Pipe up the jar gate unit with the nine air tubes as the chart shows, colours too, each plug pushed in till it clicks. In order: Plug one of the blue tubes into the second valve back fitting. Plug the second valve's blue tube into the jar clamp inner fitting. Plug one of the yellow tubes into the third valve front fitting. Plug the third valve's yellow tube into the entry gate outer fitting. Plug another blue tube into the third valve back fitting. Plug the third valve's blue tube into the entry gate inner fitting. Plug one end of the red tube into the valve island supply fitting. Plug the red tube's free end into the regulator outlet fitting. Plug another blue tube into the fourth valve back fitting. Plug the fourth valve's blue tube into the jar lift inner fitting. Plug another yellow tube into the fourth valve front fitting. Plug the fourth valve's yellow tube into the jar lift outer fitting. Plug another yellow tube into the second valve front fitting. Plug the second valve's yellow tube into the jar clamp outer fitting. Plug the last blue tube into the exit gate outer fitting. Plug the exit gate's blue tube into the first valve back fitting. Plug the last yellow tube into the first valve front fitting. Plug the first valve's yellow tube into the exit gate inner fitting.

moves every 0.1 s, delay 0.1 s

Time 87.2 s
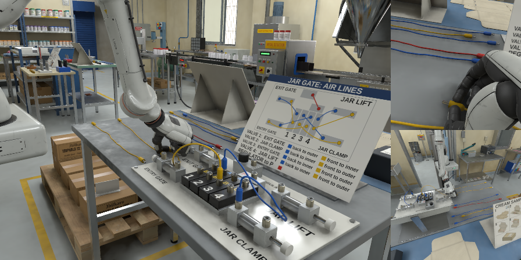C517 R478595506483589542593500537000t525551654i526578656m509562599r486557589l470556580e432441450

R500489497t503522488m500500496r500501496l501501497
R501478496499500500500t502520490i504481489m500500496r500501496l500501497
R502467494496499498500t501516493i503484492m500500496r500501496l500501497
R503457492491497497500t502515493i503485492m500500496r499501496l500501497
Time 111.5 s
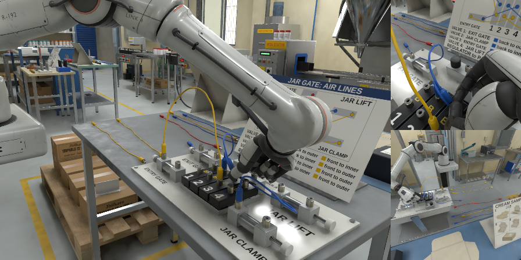C517 R525580427449580531555502584000t526558652i527573652m509564589r486561579l469559572e455480401

Rt498495503i499503504m499498517r500496515l502496513
Ri499500504
Ri499499503
Rm500501503
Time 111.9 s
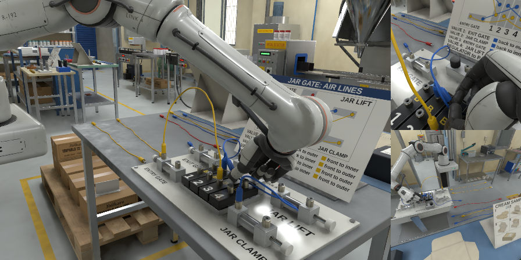C517 R525579428449580532555502583000t525554654i527572654m509561604r486557593l470555584e455480401

Ri500498502
Rt500504499i500500501m500501499r500500498l500500499
Rt500505499i500499500m500500498r500500497l500501498
R495503501m500500497l500501497
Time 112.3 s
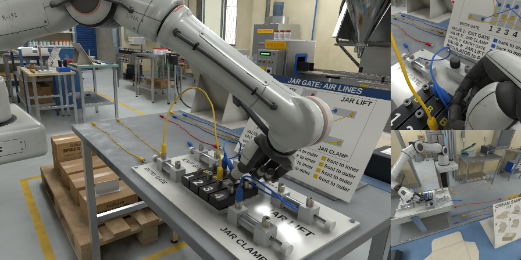C517 R525579428449580532555502584000t525553654i527571655m509562604r486557593l470555584e456480402

Rr500501498
R499499500m500500498
Rr500500499
Rt500504499m500500499r500500499l501500499
